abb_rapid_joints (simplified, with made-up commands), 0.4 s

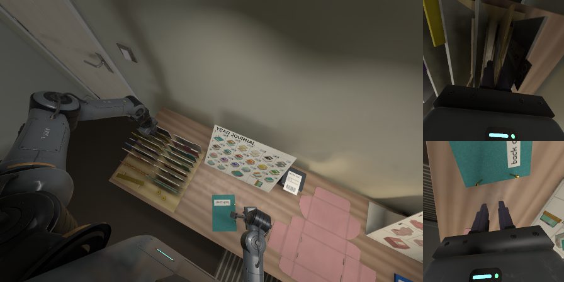R joints -27 4 -19 107 18 -80 61, 242 -155 99, -2 4 -100, 87 49 0, 24. L joints 60 58 -113 66 -40 3 15, 397 528 103, 0 0 -100, 100 4 0, 7. Torso joints 754. Base. Head 29 68. Camera 210 27 981, 33 18 -93, 48 -88 0
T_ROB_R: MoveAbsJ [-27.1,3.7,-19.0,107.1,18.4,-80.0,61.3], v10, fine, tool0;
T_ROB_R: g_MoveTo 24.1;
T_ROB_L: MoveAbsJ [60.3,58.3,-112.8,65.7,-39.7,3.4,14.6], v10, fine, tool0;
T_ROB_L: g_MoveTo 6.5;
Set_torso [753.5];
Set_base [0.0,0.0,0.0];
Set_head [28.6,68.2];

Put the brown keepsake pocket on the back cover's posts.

T_ROB_R: MoveAbsJ [-27.1,3.8,-19.0,107.2,18.4,-80.0,61.3], v10, fine, tool0;
T_ROB_L: MoveAbsJ [72.6,68.7,-113.3,81.2,-50.1,-0.6,15.8], v300, fine, tool0;
T_ROB_L: g_MoveTo 3.7;
Set_base [0.0,-0.2,0.0];
